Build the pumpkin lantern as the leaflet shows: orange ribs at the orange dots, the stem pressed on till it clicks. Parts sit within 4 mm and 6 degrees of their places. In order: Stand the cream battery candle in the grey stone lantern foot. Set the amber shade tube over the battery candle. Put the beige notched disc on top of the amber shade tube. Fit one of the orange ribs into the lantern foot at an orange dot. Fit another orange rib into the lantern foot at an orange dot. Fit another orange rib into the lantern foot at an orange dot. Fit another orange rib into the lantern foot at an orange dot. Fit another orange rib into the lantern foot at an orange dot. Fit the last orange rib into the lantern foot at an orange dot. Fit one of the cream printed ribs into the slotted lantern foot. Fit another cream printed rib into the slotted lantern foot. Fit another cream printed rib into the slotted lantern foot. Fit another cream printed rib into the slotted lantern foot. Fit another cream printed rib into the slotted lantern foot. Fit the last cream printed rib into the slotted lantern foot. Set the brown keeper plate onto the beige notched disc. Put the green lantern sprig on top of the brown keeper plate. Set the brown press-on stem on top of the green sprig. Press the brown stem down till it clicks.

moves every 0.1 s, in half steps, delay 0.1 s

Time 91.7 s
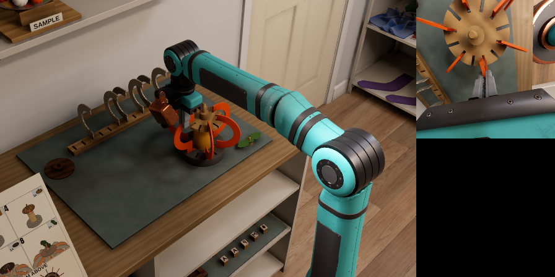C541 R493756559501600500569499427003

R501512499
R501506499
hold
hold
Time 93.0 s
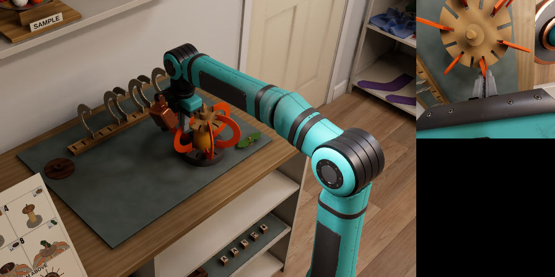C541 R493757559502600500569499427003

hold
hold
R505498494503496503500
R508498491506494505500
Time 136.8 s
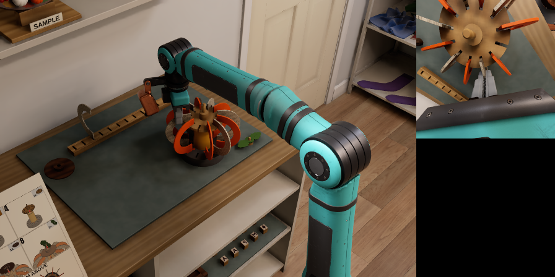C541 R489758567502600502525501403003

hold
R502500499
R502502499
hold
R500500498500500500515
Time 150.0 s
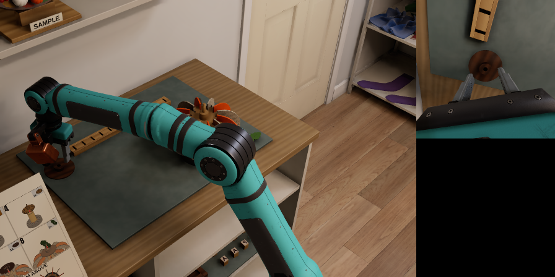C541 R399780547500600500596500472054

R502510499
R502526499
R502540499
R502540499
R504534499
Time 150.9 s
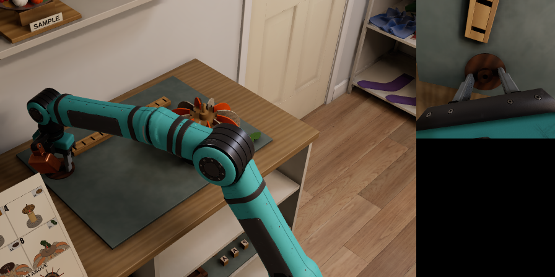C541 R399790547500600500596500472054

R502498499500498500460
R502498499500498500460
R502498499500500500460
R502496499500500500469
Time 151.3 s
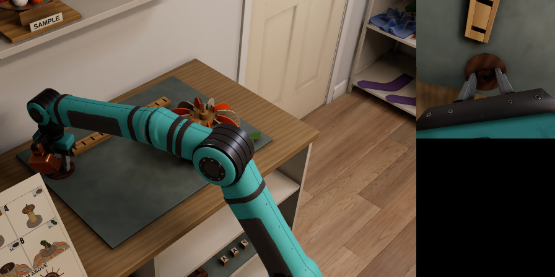C541 R399790547500600500596500473031

hold
hold
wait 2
R506482500500502500500
R511466503500504500500
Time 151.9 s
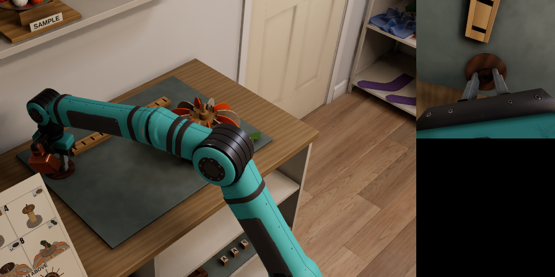C541 R399790547500600500596500473031

R533444507500514500500
R560434512500524500500
R588428518500534500500
R606430523500542500500
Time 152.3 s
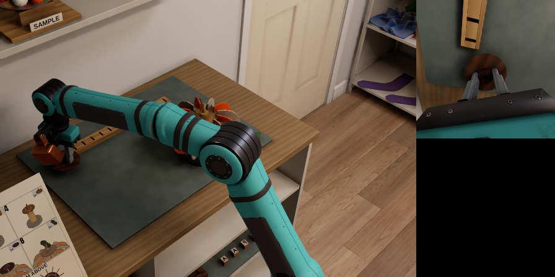C541 R407780549500600500592500461031

R618436526500548500500
R622440527500550500500
R622440526500550500500
R621440526500550500500
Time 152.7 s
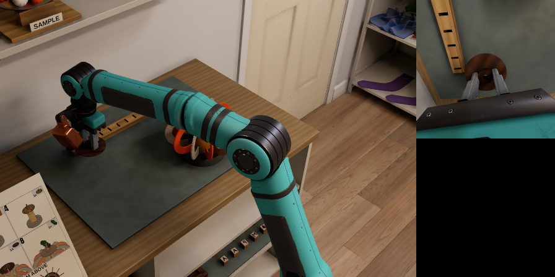C541 R429769554500600500576500435031

R621442528500550500500
R623444526500548500500
R621442527501548498500
R622442526501550498500
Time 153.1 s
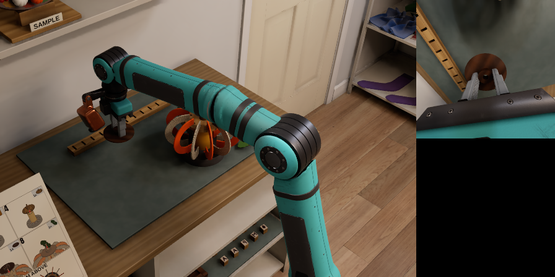C541 R450759559500600500552500415031

R622442526501550498500
R623444527500550500500
R621442526500548500500
R622442527500550500500
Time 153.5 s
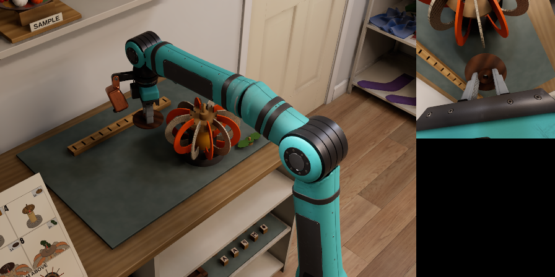C541 R472749564499600500523500403031

R622446525500550498500
R622448525500548498500
R614456525500546498500
R606466524500542498500
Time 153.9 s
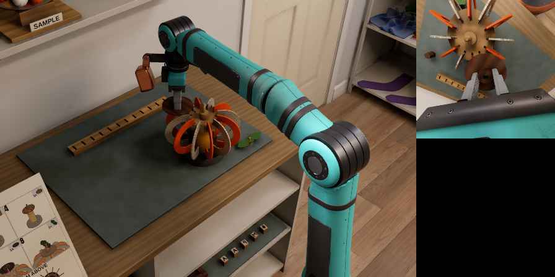C541 R493740569500600500493500400031

R588486520500536498500
R569502515502528500500
R544514507502516500500
R523516503500508500500
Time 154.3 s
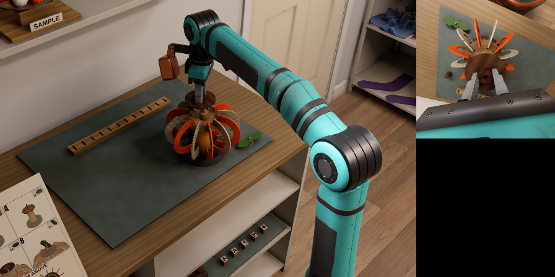C541 R507739572500600500474500403031

R509512502
hold
hold
R501498498502500499500
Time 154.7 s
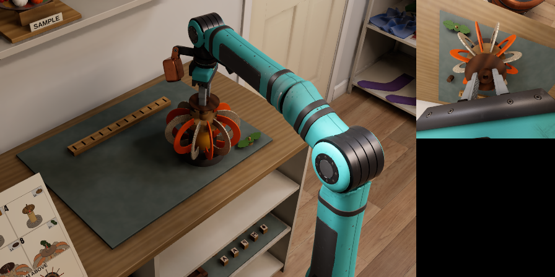C541 R508741572500600499473499404031

hold
hold
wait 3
R499498496
hold
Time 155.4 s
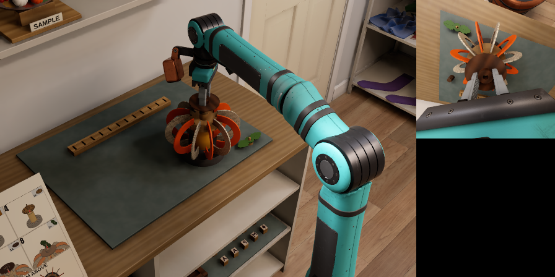C541 R508741572500600500473500404031

hold
hold
R501500498
R501502498
R501504498
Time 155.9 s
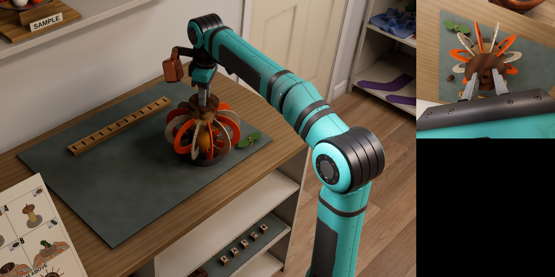C541 R508742572500600500473500404031

R501506498
R501516498
R501526498
R501530498
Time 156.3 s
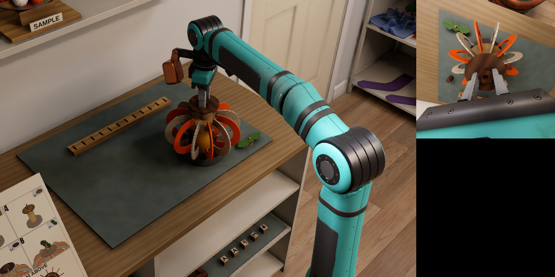C541 R508744572500600500473500404031

R502530499
R502524499
R501518498
R501510498
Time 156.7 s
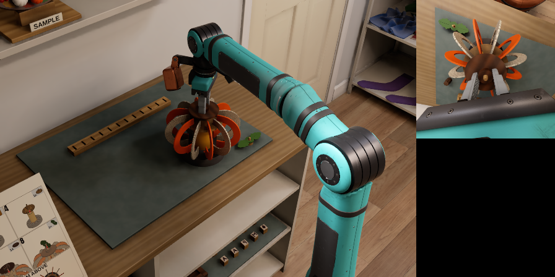C541 R508749572500600500473500404031

hold
hold
R500498500500500500515
hold
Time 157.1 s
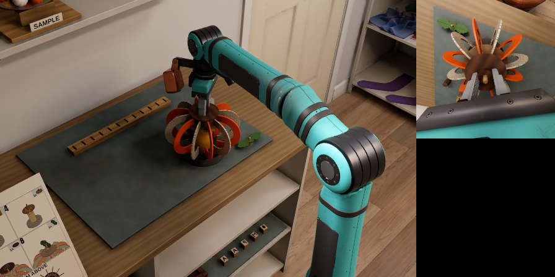C541 R508750572500600500473500404038

hold
R501498498
hold
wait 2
R502486499500498500506
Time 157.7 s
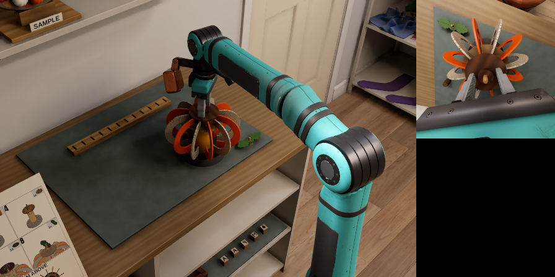C541 R508750572500600500473500404046

R506476498
R517468501500490500500
R533472507500482500500
R558486516500468500500
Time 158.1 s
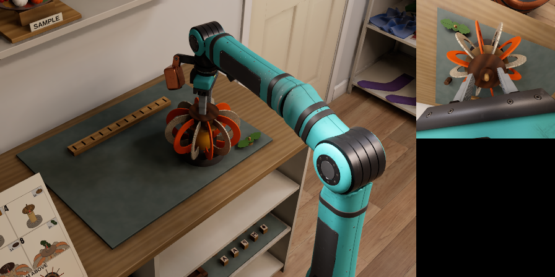C541 R510746572500600500478500402052

R577504522500456500500
R590522525500448500500
R591538526500446500500
R586554525500444500500
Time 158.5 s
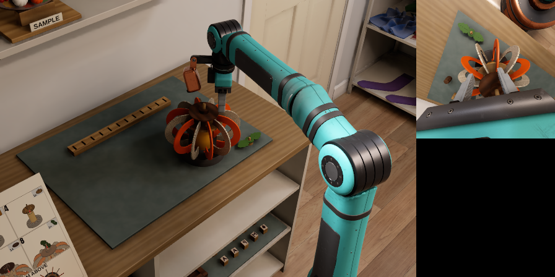C541 R525749577500600500508500400052

R578566522500444500500
R566574519500444500500
R555574519500448500500
R541562515500458500500
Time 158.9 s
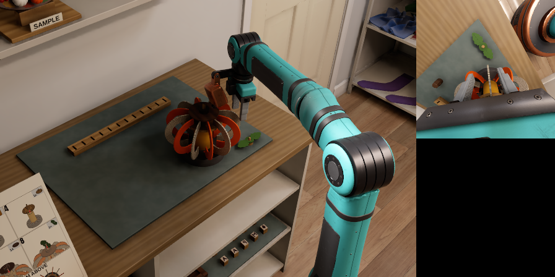C541 R537762581499600499541500409052

R533548511500468500500
R524538506500476500500
R519534504500480500500
R517532504501482498500
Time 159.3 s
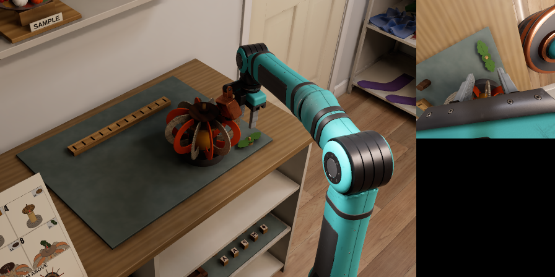C541 R542769583498600498557500418052

R518542503502480497500
R518550503506480492500
R519558502509480489500
R519562503513482485500
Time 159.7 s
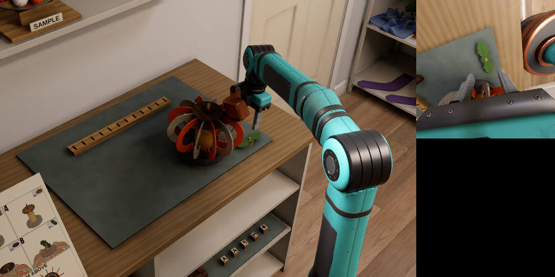C541 R544772583492599493566500425052

R516564504517486483500
R513560504
hold
hold
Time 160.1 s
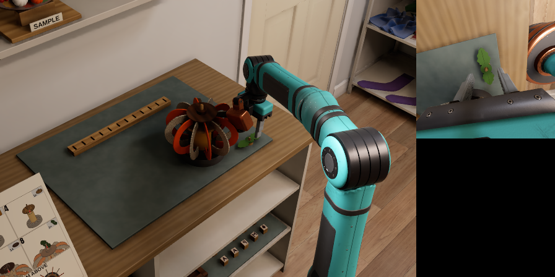C541 R546780584497600497571500429052

R500496497507500493500
hold
hold
R500512497
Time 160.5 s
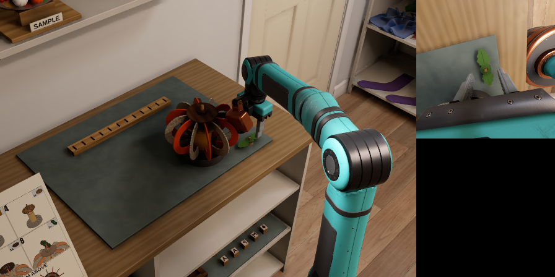C541 R546780584499600498571500430052

R500526497
R500538497
R497542497
R496536496
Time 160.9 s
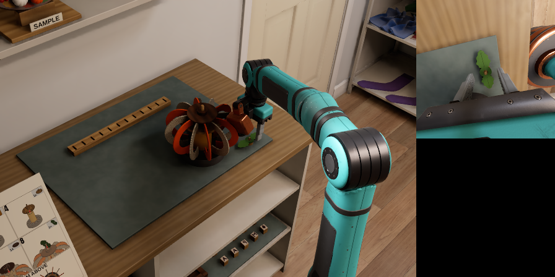C541 R547785584498600497571500430052

R496530496
hold
R500510497507504493474
hold
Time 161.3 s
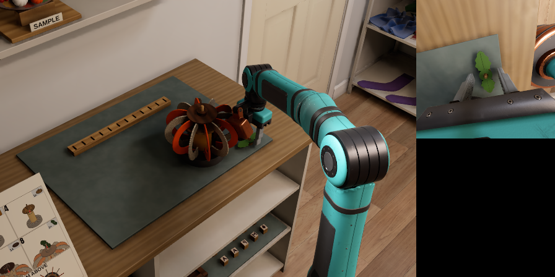C541 R546788584497600496571500430048

hold
hold
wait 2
R500502497504500496523
R500496497500500500500
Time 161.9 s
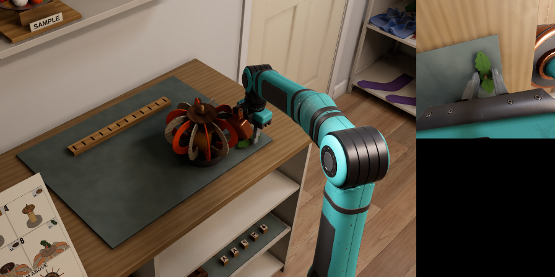C541 R546788584497600496571500430029

R501488499
R500476497
R500466497
R497464497
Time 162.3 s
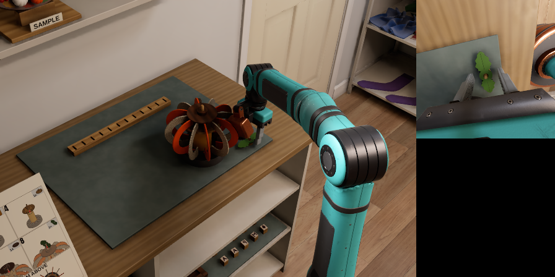C541 R546786584497600496572499430052

R499464499
R499468499
hold
R500490497
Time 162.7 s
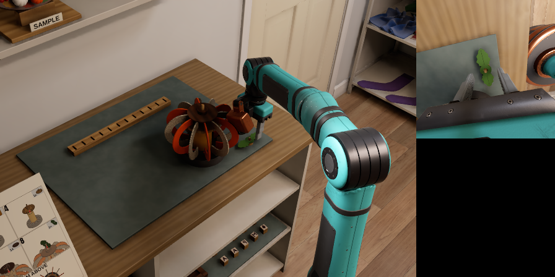C541 R546781584497600496571500430052

hold
hold
R500510497503500497500
R499522499504502496500
R497534497506502494500
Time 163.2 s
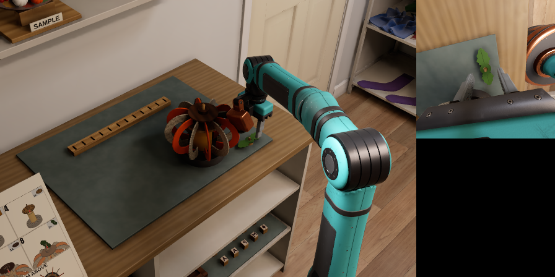C541 R546781584498600497571499430052

R497542497
R499540496
R499530496507502496500
R500520497
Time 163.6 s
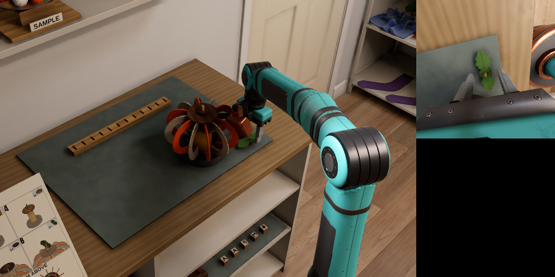C541 R546787584497600497571499430052

R499514499507502493474
hold
R500508497509502492500
R500508497
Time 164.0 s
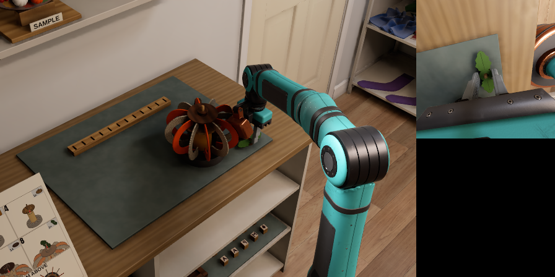C541 R546788584497600496572500430027

hold
hold
R500502497504502496526
R501496499501500499500
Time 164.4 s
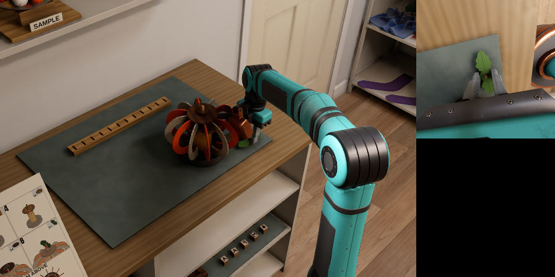C541 R546788584497600496571500430027

R501488499500500500500
R501478499
R500470497
R500468497
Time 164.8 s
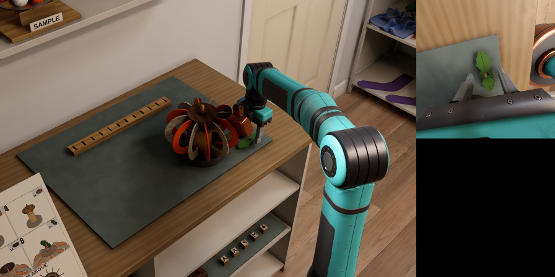C541 R546785584496600496572500430052

R499468499
R499472499
R501480499
hold
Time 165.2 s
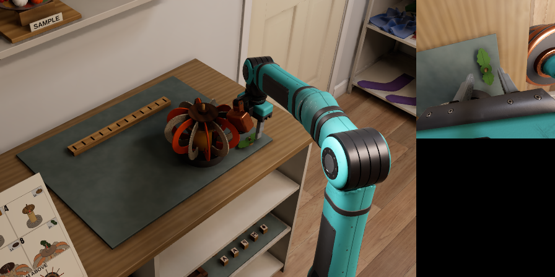C541 R546780584497600496571500430052

hold
hold
R499510496503500497500
R499524496506500495500
R499534496506500494500
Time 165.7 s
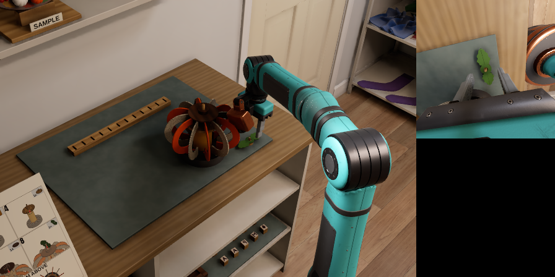C541 R546781584498600497571500430052

R500538497504500496500
R500536497
R499530496
hold
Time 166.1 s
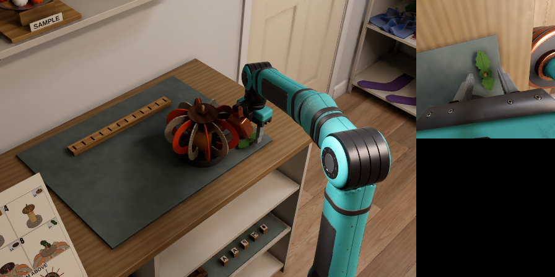C541 R546787584498600497572499431052

R499512499507502496474
R499508499
hold
R500506497
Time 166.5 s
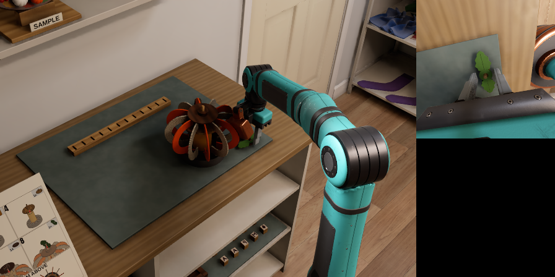C541 R546788583497600496572500431029

hold
R500504497509502492497
R500504497509502492497
R500506497507502493497
